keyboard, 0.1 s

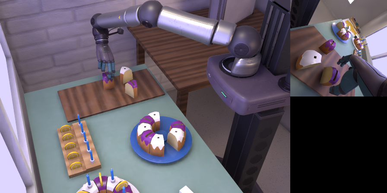R -186 854 1170, -18 98 -9, 45 0 -89, 75, tips 15 2 125, 24 91 126, 6 92 126, -10 40 66, -22 39 59. Base. Camera 945, 0 65 76, 100 0 0

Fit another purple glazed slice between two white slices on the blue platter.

> f7
